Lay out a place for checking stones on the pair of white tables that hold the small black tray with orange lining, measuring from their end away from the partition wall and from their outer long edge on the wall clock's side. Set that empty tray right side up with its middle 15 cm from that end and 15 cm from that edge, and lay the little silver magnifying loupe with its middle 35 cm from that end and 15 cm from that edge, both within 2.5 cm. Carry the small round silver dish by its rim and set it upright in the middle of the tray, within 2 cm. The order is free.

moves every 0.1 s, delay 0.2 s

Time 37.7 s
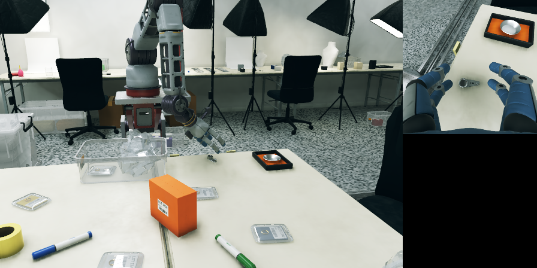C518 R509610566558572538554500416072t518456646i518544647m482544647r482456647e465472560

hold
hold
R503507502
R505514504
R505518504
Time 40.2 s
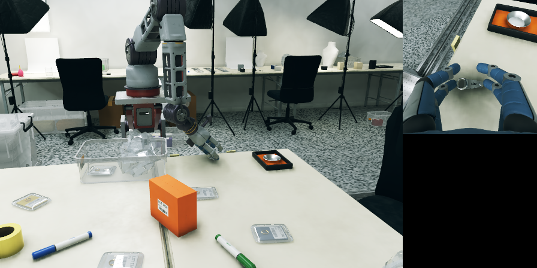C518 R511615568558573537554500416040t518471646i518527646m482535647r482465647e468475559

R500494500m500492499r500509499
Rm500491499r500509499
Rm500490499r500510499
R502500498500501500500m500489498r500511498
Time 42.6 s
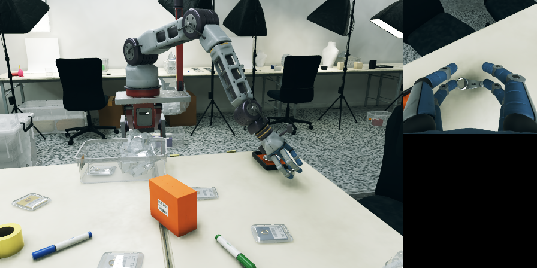C518 R580615512565573478468500405045t518470647i518531647m482534647r482466647e498497570

R501510499t500494500i500506500m500482495r500517495
Rt500491500i500509500m500486496r500512496
R500501500t500491500i500509500m500489497r500510497
Rm500491498r500509498
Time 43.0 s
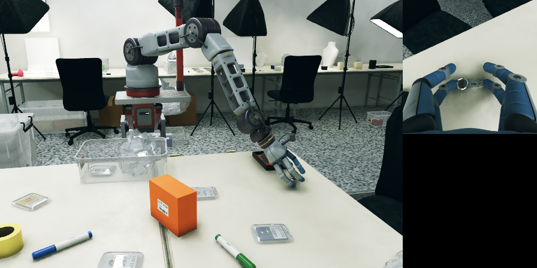C518 R581619511565573478468500405055t518464647i518535647m482534646r482465646e499501569

Rm500492498r500508499
Rm500494498r500507499
Rm500495499r500505499
Rm500497499r500504499
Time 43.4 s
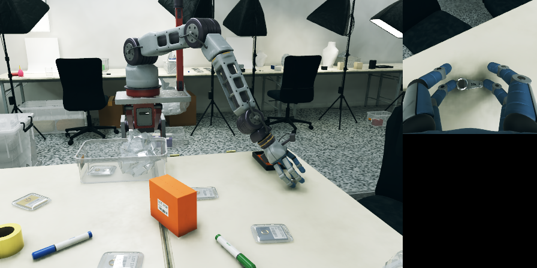C518 R581620511565573478468500405067t518458647i518541647m482534646r482465646e499502569

Rm500498500r500503500
Rm500499500r500502500
Rm500500501r500501501
Rm500501501r500500501
Rm500502501r500499501
Rm500503500r500498500
Rm500504500r500496500
Rm500504500r500496500
R500499500m500503500r500496500
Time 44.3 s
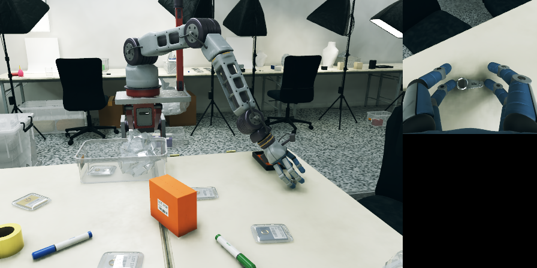C518 R581620511565573478468500405067t518458647i518541647m482539646r482462647e499502569

hold
R500499500
hold
R500499500
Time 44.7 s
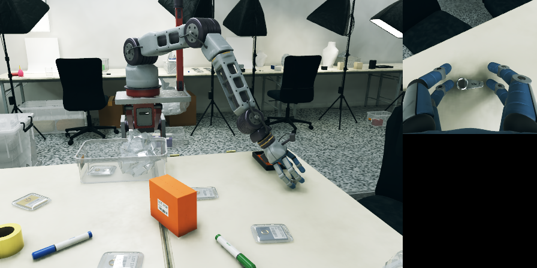C518 R581619511565573478468500405067t518458647i518541647m482541646r482458647e499501569

hold
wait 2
R499488500t500498500i500502500m500502500r500498500
R498476500t500495500i500505500m500506500r500495500
R495463501t500492500i500509500m500509500r500492500
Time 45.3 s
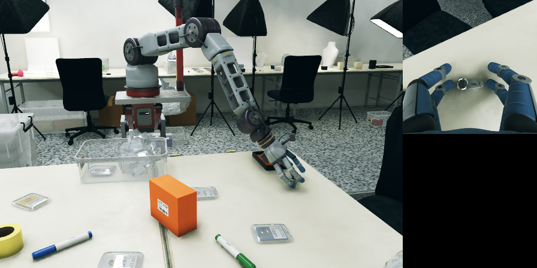C518 R581619511565573478468500405067t518458647i518541647m482541646r482458647e498500569

R490460503t500491500i500510500m500510500r500490500
R483457506r500493500
R477461508
R475466509
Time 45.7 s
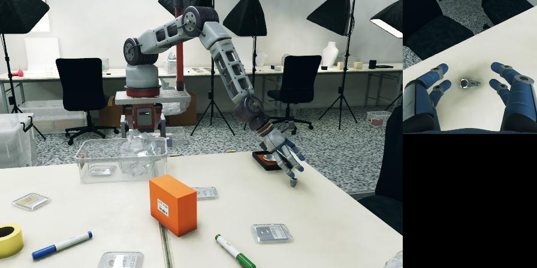C518 R578604511565573477468499405085t518449647i518550647m482551647r482450647e494485572

R476471509
R478477508
R481481506
R489489504
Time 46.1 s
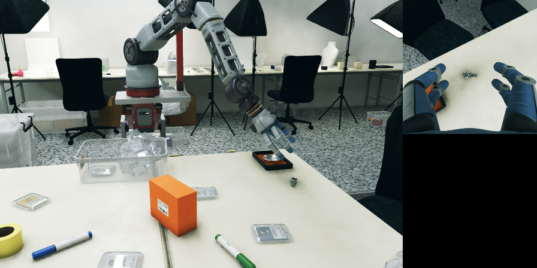C518 R568591515565573477468499405089t518448647i518553647m482553647r482448647e488470575

hold
hold
hold
hold
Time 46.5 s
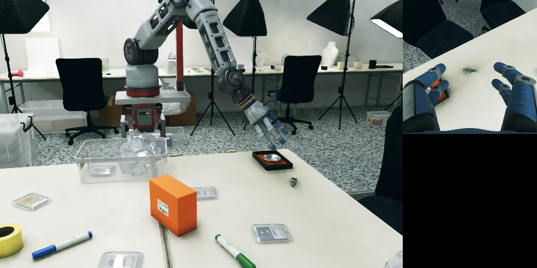C518 R564587516565573478468500405089t518448647i518553647m482553647r482448647e486467575

hold
hold
hold
hold
